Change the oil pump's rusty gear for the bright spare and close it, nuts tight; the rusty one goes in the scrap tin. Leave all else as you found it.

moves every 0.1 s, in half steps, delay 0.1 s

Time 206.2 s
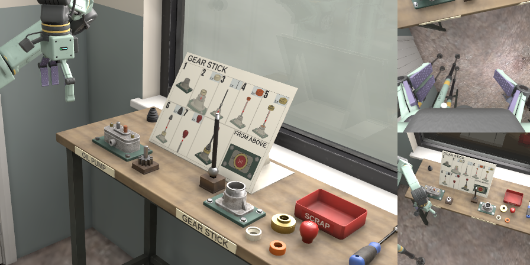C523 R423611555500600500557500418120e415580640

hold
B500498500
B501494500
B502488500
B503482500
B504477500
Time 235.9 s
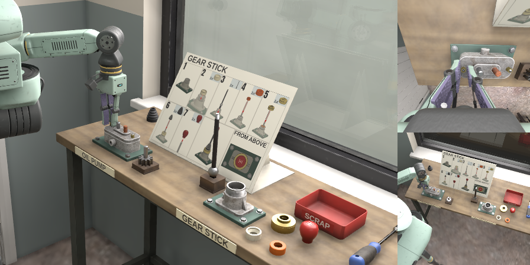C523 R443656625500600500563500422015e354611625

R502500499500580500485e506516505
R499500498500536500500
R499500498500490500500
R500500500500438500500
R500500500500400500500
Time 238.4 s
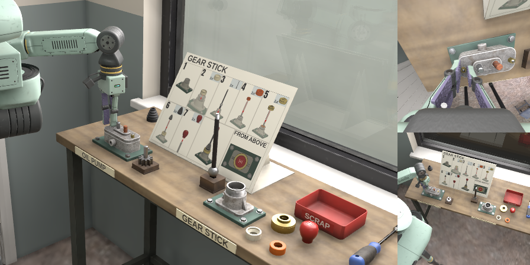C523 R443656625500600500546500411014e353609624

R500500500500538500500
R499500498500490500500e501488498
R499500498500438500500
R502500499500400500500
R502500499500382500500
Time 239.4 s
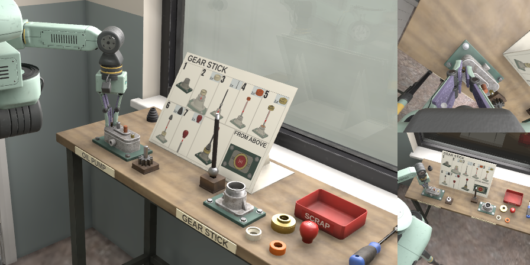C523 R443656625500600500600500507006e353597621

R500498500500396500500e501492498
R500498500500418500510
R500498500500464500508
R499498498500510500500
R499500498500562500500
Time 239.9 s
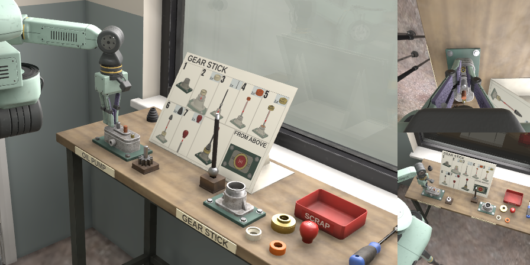C523 R443656625500600500574500567014e353592619

R500502500500600500500
R500502500500616500500
R500500500500620500500
R500500500501618502500
R500500500501618502500
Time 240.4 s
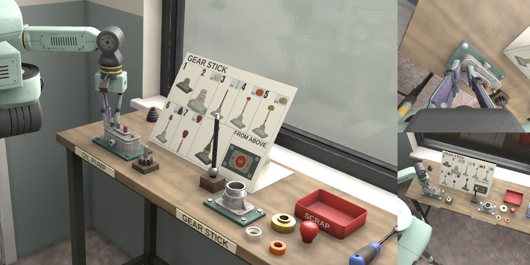C523 R443656625500600500598500479015e352602622

R500500500500620500500
R500500500500614500500
R500502500500604500500
R500500500500584500485
R499500498500538500500
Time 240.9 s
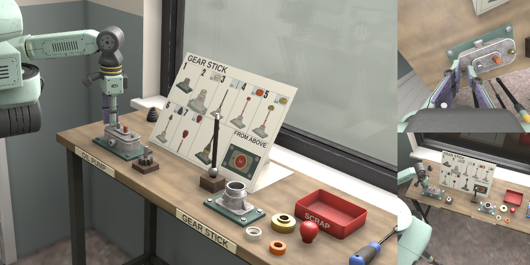C523 R443656625500600500531500405014e354613625

R499500498500488500500
R502500499500436500500
R502500499501398502500
R502500499501384502500
R501500502500382500500e495460489
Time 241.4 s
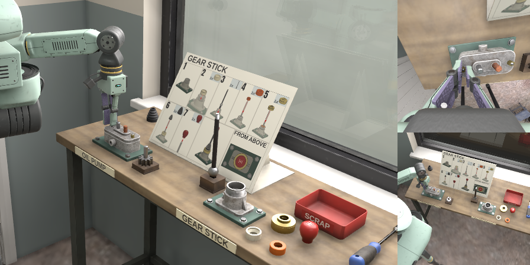C523 R443656624500600500568500427007e354611625

R501500502499382498500
R501500502502382499500
R501500502500380500500
R500500500500382500500
R500500500500394500500e499454484
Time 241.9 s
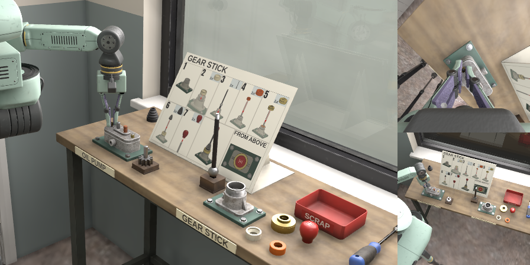C523 R443656625500600500596500528006e353600622

R500500500500416500500
R500500500500452500500
R500500500500482500500
hold
hold
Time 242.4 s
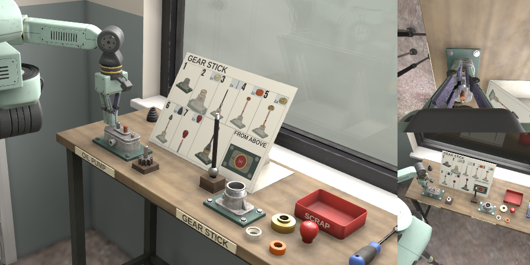C523 R443656625500600500570500572006e353592619

R499500498500510500510
R499500498500524500508
R499500498500562500500
R500500500500598500500
R500500500500614500500
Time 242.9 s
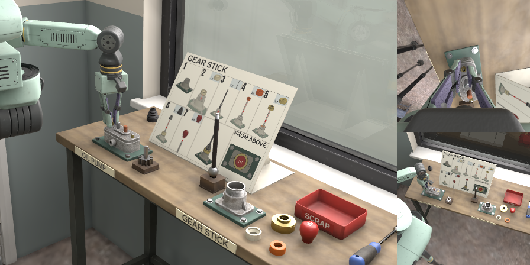C523 R443656624500600500590500545015e352595620

R500500500500618500500
R500500500500616500500
R500502500501618502500
R500502500501620502500
R500500500500616500500
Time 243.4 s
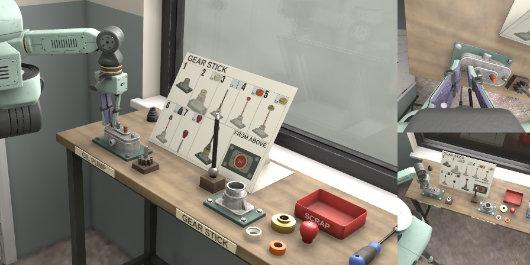C523 R443656624500600500580500440015e353607624

R500500500500594500500e504522505
R500500500500572500486
R500500500501540502500
hold
hold
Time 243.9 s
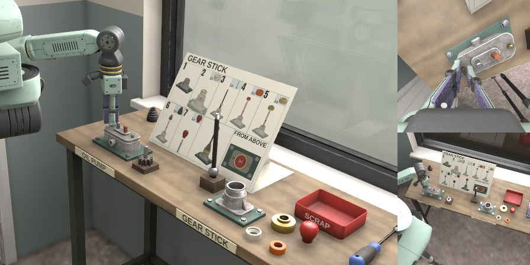C523 R443656624500600500527500404009e354613625

hold
hold
hold
hold
hold
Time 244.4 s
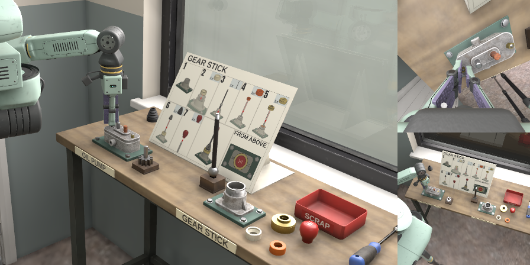C523 R443656624499600500527500404007e355613625

R501500502500492500500
R500500500500478500500
R500500500502444499500
R500500500502410499500
R501500502500394500500
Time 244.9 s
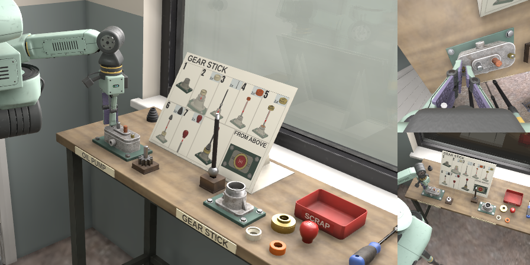C523 R443656624500600500554500416006e354612625

R501500502500390500500
R500500500500390500500
R500500500500392500500
R501500502499390498500
R501500502499392498500
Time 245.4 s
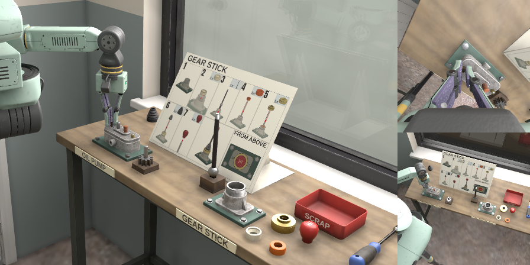C523 R443656625500600500600500503006e353603623

R500498500500416500500
R500498500500442500500e499470490
R500496500500472500500
R500496500500490500500
hold
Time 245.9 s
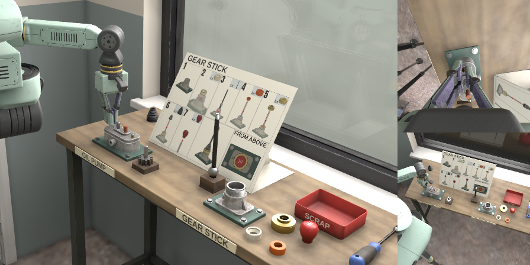C523 R443655625500600500582500557006e353595620

hold
R500490500
R498482501
R488470510
R473464521
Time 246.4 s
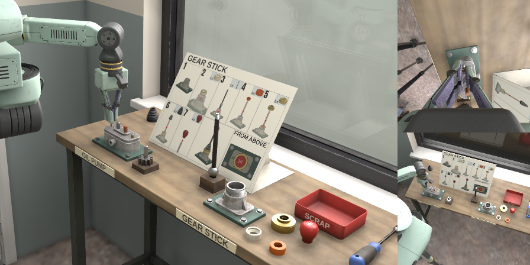C523 R443652625500600500582500557006e353594620

R449474538
R433494554
R436520553
R453542537
R474566518
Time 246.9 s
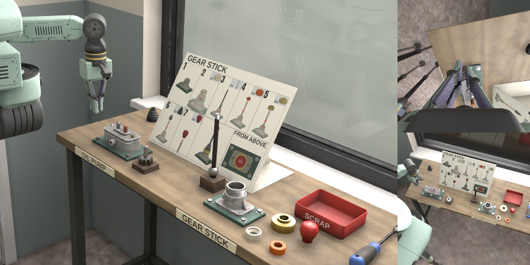C523 R428651636501600499582500557006e342597613

R493580504
R500572500
R502556499
R500534500
R500520500502500499511
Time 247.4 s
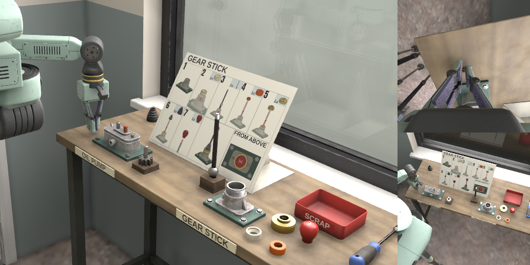C523 R426668638500600500582500557006e339606614

R500508500
hold
hold
hold
hold
R500486500
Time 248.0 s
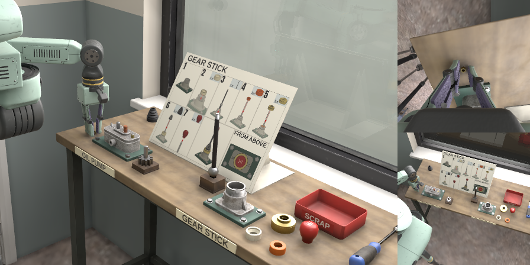C523 R427670638500600501582500557018e339607614

R500470500
R500442500500500500497
R502422499
R507416494498496501500
R516430485498490501500
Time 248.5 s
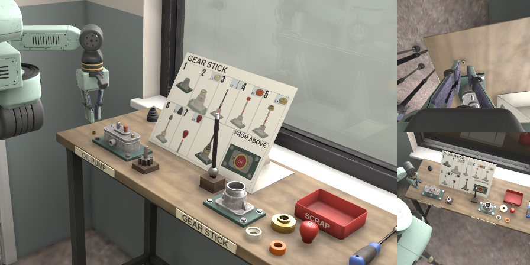C523 R427656638500600501582499557015e340601613

R540456465500478500500
R561482446500464500500
R581494428500454500500e563462529
R588500419500450500500e575480540
R590502418500448500500e585494547
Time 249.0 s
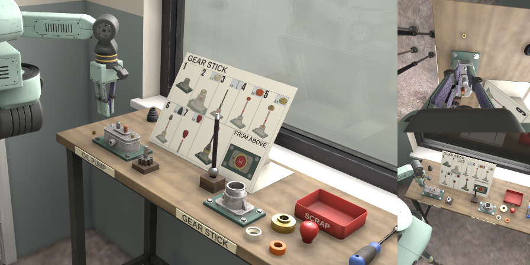C523 R441648624500600501562500579015e349591616

R583502423499450498500e587504545
R565500439499460498500e574510536
R547500456498472499500e556516527
R532500474498482499500e538510516
R517500487499490498500e519502507
